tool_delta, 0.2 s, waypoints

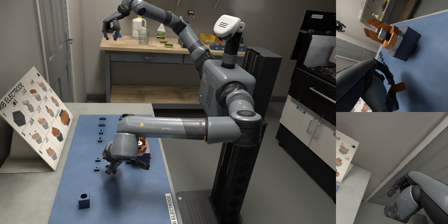R -274 274 1351, 1 100 0, -99 1 16, 11, tips 17 27 123, 25 66 125, 6 44 75, -13 40 66. L -160 600 714, -43 90 6, 5 9 -99, 4, tips 17 -30 108, 25 -58 109, 6 -44 67, -13 -41 60. Base. Camera 650, 4 45 89, 100 -9 0

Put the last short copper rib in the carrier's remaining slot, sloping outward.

R499499500500500500501t500500500i500500500m500500500r500500500 L488496489500501500496t500497499i500503499m500500500r500501500 B500500500
